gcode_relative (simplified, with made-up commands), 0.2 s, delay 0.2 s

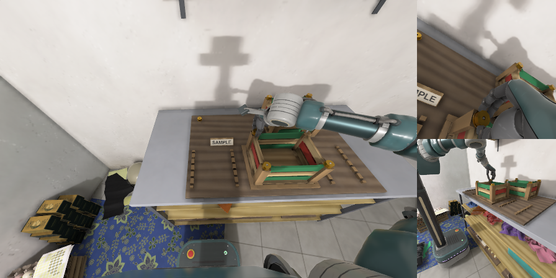R 511 -226 964, 1 0 -100, 98 -18 1, 17, tips 13 30 124, 24 63 125, 6 62 125, -10 43 56, -22 41 51. Base. Camera 117 -20 1393, 64 -1 -77, -2 -100 -1

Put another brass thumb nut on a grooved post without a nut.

G91 G1 X-0.5 Y1.0 Z-0.2 A-0.1 B0.0 C-22.0 S2.1
M100 (base) 0.3 0.1 0.0
